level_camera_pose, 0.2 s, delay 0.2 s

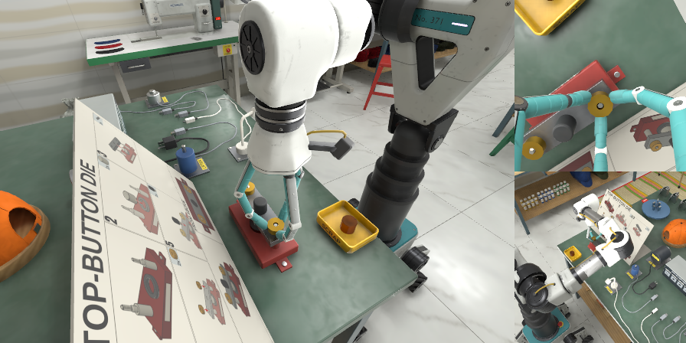R 24 361 279, 0 100 0, -63 0 -78, 23, tips 0 -18 198, 16 9 198, -15 10 199. Base. Camera 444, -1 65 76, 100 2 0
R506590320500600500437500422023t500500500i500500500m500500500 B500500500

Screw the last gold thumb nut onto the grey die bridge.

R506590320500600500403500523009t500515495i477489491m521487491
